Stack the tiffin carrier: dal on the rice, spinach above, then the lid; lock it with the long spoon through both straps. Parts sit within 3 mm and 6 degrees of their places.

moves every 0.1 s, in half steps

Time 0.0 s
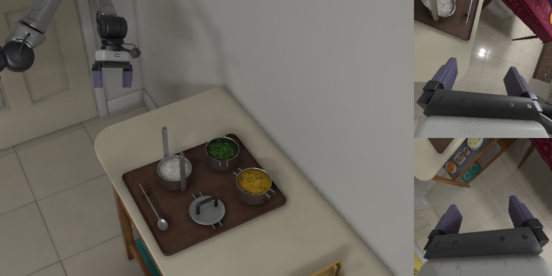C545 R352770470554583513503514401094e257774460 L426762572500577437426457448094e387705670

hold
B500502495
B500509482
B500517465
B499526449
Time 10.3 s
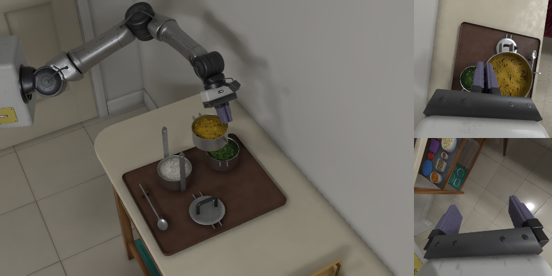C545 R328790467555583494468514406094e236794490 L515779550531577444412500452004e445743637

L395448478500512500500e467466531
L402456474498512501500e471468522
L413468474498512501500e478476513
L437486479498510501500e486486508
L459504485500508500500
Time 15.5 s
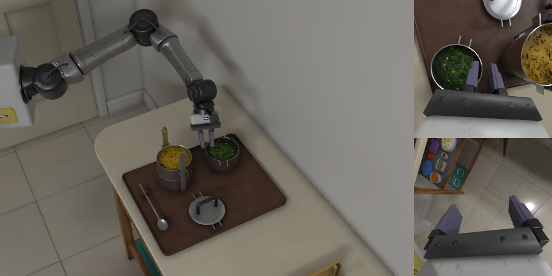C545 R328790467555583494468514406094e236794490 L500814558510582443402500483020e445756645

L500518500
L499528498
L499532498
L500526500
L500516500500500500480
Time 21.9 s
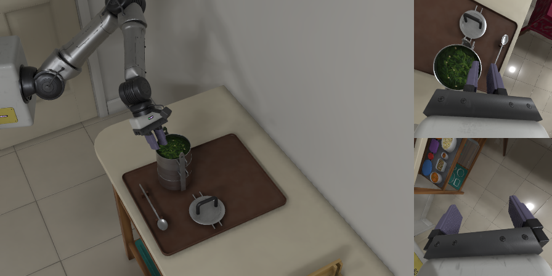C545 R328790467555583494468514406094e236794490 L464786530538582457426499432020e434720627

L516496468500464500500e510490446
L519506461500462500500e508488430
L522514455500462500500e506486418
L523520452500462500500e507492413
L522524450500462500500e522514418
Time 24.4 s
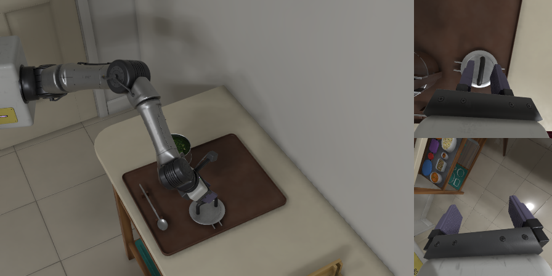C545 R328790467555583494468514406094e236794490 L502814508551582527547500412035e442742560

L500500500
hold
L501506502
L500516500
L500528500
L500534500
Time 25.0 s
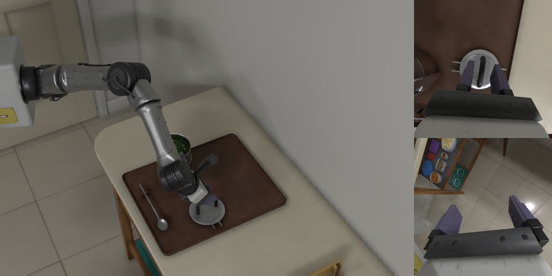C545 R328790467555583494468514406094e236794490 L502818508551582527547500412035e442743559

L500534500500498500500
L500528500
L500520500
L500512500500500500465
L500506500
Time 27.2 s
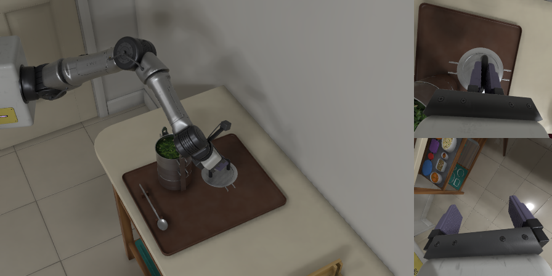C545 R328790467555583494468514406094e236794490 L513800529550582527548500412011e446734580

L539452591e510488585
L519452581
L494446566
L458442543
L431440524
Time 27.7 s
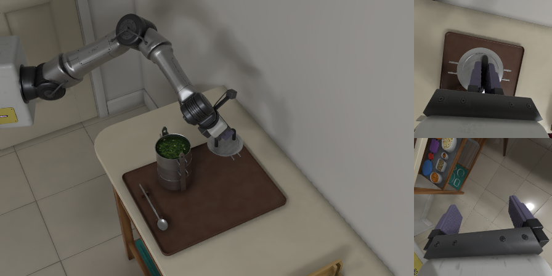C545 R328790467555583494468514406094e236794490 L514787548551582527548500412011e444728599

L410444504
L400448491
L396454480e470466524
L395460475e487488526
L403470476e498500520
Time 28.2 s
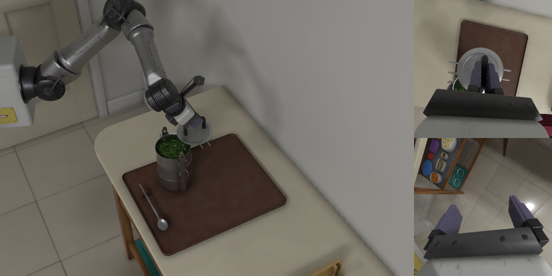C545 R328790467555583494468514406094e236794490 L492775547551582528548500412011e436717607

L415480477e502504511
L436496482e512512505
L458508487e512512500
L479514491
L491512496
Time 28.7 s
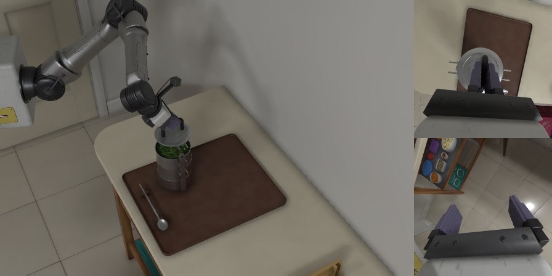C545 R328790467555583494468514406094e236794490 L475773543550582528548500412011e437719608

L497508499
hold
hold
hold
L502506499
L502514499499500503500
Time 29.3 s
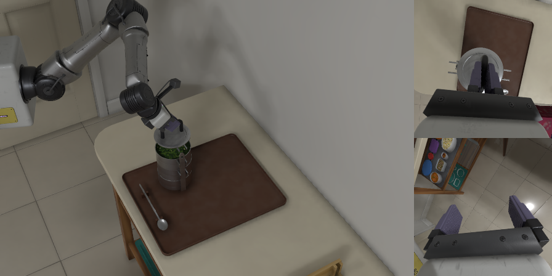C545 R328790467555583494468514406094e236794490 L475774543550582528548500412011e438719608

L501524502
L501532502499500503500
L500536500
L499534498
L500528500
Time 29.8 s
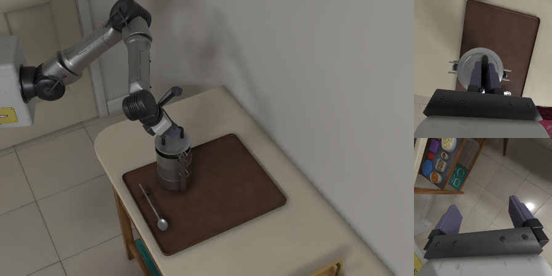C545 R328790467555583494468514406094e236794490 L475783543549583527548501412011e440722607

L500522500
L500514500
L500508500
L500504500
L500504500500500500523
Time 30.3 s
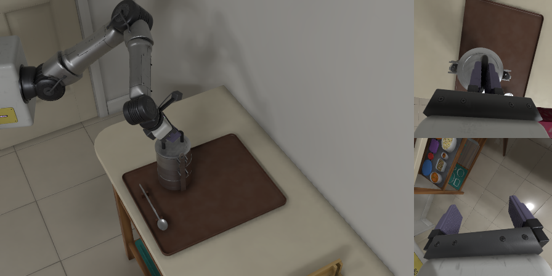C545 R328790467555583494468514406094e236794490 L475786543549583527548501412011e441724607

hold
L500502500
hold
hold
hold
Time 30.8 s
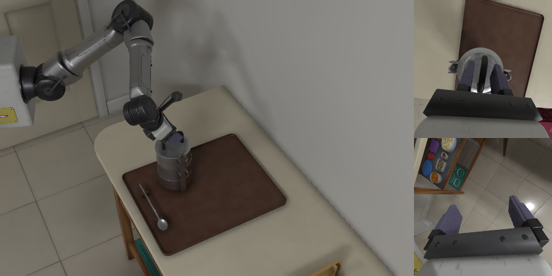C545 R328790467555583494468514406094e236794490 L475787543549583527548501412034e441724607

hold
hold
L500490500
L500478500
L502466499500502500500
L502460499500506500500
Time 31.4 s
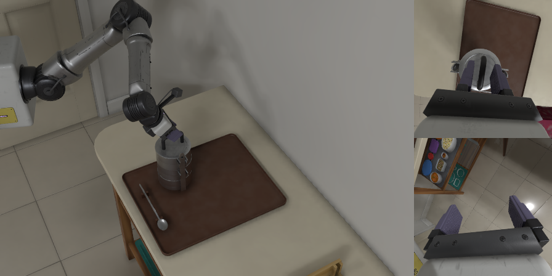C545 R328790467555583494468514406094e236794490 L475782543549583527547501412034e440723608

L500460496500512500500
L499468487502518499500
L497480471504526500500
L495490456506534499508
L495502443503538498500
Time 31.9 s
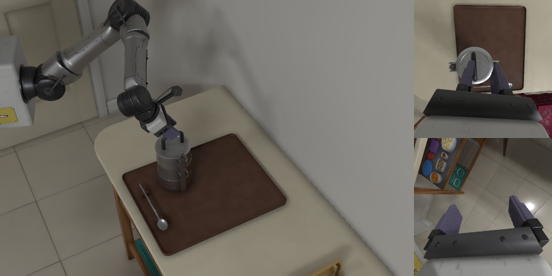C545 R328790467555583494468514406094e236794490 L474776536555582518527503404034e439721607

L494512434503540498500
L491520429503540498500
L491524424505540497500
L490528423503540498500
L490530423503542498500
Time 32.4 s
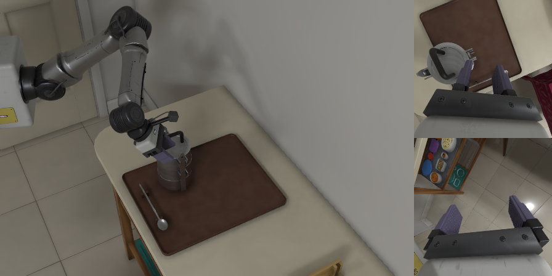C545 R328790467555583494468514406094e236794490 L472782517559581500491507401042e441723596

L490530423503542498500
L489532425503540498500
L489536430503540498500
L490540434503540498500
L492546442505542497500
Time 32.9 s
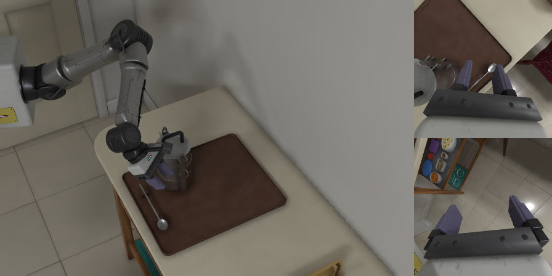C545 R328790467555583494468514406094e236794490 L469791498558580482457512411042e442727585

L491552449505542497500
L495558459504540500500
L494562466504540500500
L496570477503540498500
L494576482503540498500
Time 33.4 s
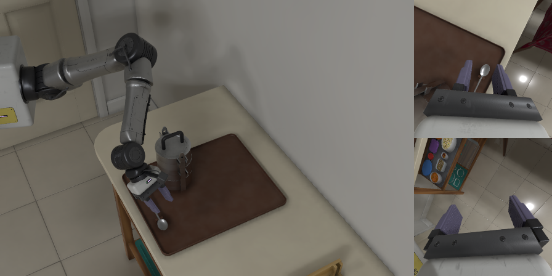C545 R328790467555583494468514406094e236794490 L468807489550580466428516433042e446735579

L497576490503536498500
L498568497503532498500
L497552499503526501500
L497538499501518502500
L500522500500510500500
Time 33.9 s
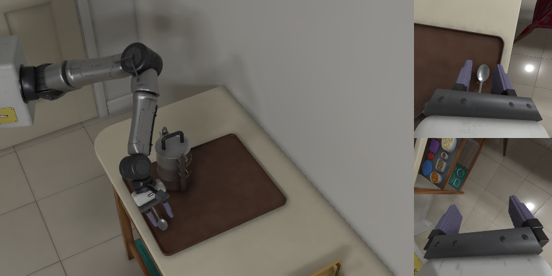C545 R328790467555583494468514406094e236794490 L467822488541581457414518452042e450743578

L500512500500506500500
hold
L500502500
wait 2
L500504500501500497500
L500508500501500495500
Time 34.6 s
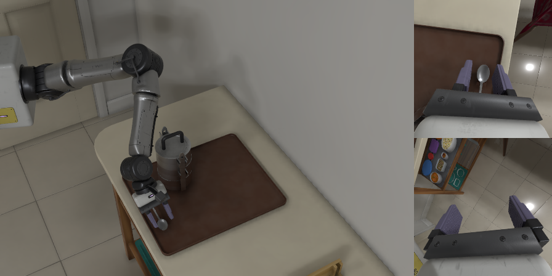C545 R328790467555583494468514406094e236794490 L467823488541580457414519453042e450744578

L499516498503500494500
L499522498505502493500
L500526500
L501524502501500497500
L501518502
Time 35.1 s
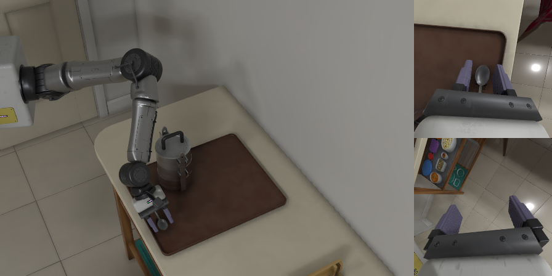C545 R328790467555583494468514406094e236794490 L467828488545579458414524455042e450745574

L500512500500500500460
L499506498500500500460
L500504500500500500460
L500502500500500500461
hold
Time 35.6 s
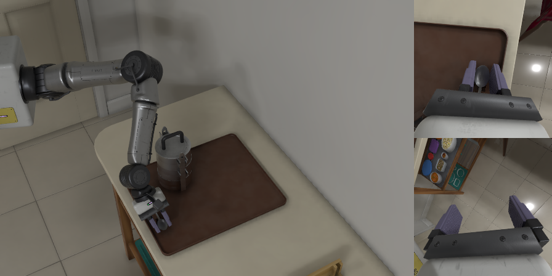C545 R328790467555583494468514406094e236794490 L467830488545579458414524455028e450746574

hold
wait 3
L500492500
L502480499
L507464492
L515450482499500503500
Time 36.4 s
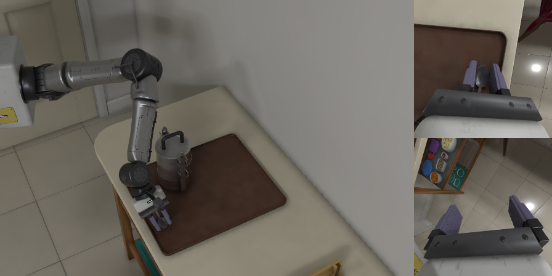C545 R328790467555583494468514406094e236794490 L468826487545579459414524454027e449745575

L531438466499500505500
L546434452497500506500
L557432444495500507500
L565430444493500508500
L571428463494500510500
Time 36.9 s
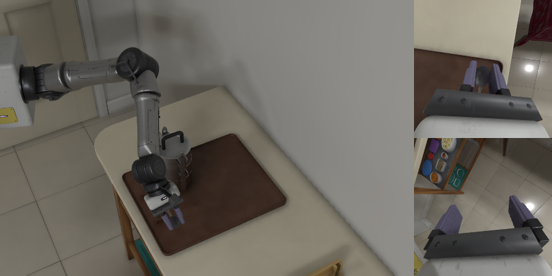C545 R328790467555583494468514406094e236794490 L480809476540581456413517454027e447743571

L578426487494498510500
L580430511493498508500
L579436524495500507500
L570450529497500506500
L558464529497500506500
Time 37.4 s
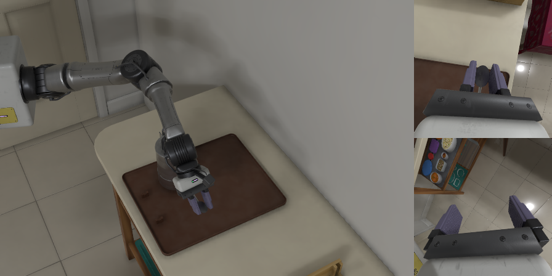C545 R328790467555583494468514406094e236794490 L500792478533582453412508453027e450747573

L540488521496500505500
L527508514498500504500
L513516506
L504512502
hold
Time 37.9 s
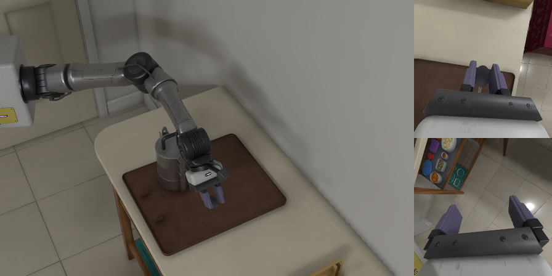C545 R328790467555583494468514406094e236794490 L506793481531582451412505453027e451750574

hold
L500500500
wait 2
L496500505
L492500509498500501500
L492500514
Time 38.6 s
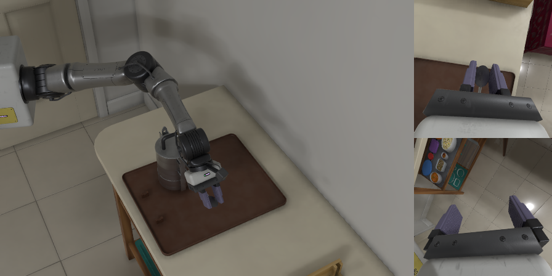C545 R328790467555583494468514406094e236794490 L505793482531581451412504452027e452750576

L491500517
L489498518
L490498515
L494500513
L496502509
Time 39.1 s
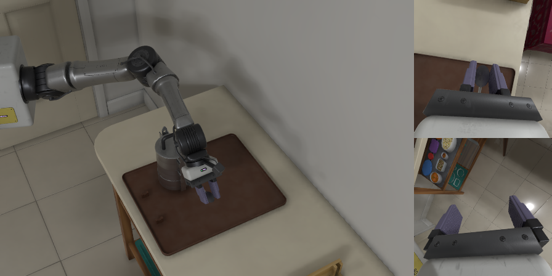C545 R328790467555583494468514406094e236794490 L503793486531581450412504452027e453749582

hold
hold
L500498500
hold
hold
hold
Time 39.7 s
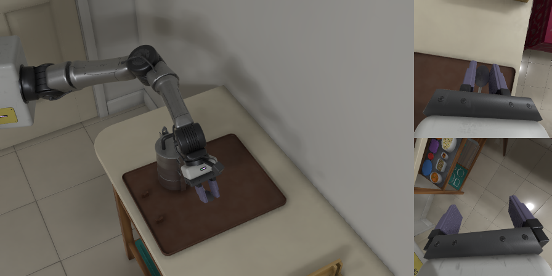C545 R328790467555583494468514406094e236794490 L503793486530581450412504452027e453749583

L495500507e505508513
L490500519
L481500539502498499500
L473498553503498501500
L468500560503498501500
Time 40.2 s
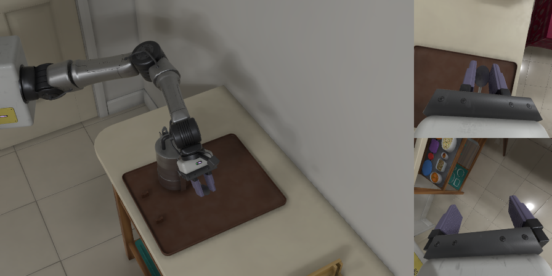C545 R328790467555583494468514406094e236794490 L499793493531582451412505452027e455751592

L467500563503496501500
L467500563503496501500
L466500561503496501500e517592562
L471500549e518630538
L479500535e510646506
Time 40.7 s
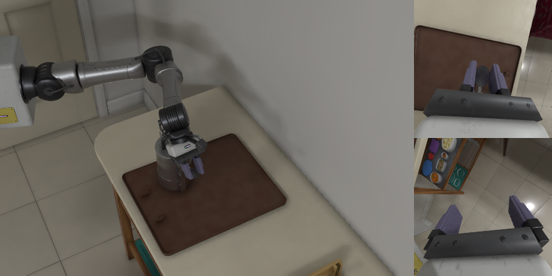C545 R328790467555583494468514406094e236794490 L491792509532582453413506450027e460771609

L485500525e503622485
L487504526e496594486
L489500525e494568490
L490502527501498502500
L492504523501496502500
